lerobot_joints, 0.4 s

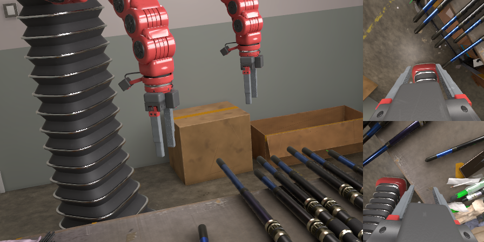R joints 87 37 -36 -10 25 -20 -29, 500 -508 219, 0 0 -100, -1 -100 0, 50. L joints 22 37 -35 -11 23 -19 33, 585 -23 205, 0 1 -100, -1 -100 -1, 66. Torso joints 782. Camera 927 -1351 575, -39 87 -30, 92 38 -10
{"right_j1.pos": 86.8, "right_j2.pos": 37.4, "right_j3.pos": -35.6, "right_j4.pos": -10.0, "right_j5.pos": 24.5, "right_j6.pos": -19.9, "right_j7.pos": -29.3, "right_grip.pos": 62, "left_j1.pos": 22.4, "left_j2.pos": 36.9, "left_j3.pos": -35.0, "left_j4.pos": -10.6, "left_j5.pos": 22.7, "left_j6.pos": -19.1, "left_j7.pos": 33.0, "left_grip.pos": 82, "t1.pos": 781.5}

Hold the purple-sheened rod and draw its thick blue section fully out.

{"right_j1.pos": 73.5, "right_j2.pos": 34.6, "right_j3.pos": -28.8, "right_j4.pos": -10.8, "right_j5.pos": 13.2, "right_j6.pos": -18.5, "right_j7.pos": -12.4, "right_grip.pos": 60, "left_j1.pos": -0.2, "left_j2.pos": 29.9, "left_j3.pos": -21.6, "left_j4.pos": -6.2, "left_j5.pos": -7.6, "left_j6.pos": -22.3, "left_j7.pos": 36.4, "left_grip.pos": 60, "t1.pos": 781.5}
